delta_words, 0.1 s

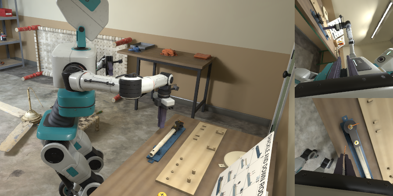R 113 642 1186, 0 100 0, 52 0 -86, 7. L -194 462 1507, 22 0 -98, -1 -100 0, 24. Base. Camera 701, 2 38 92, 100 -6 0

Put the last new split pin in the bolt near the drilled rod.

R right 4 up 10 away 13 cw 19 close 7 L right 0 B500500500
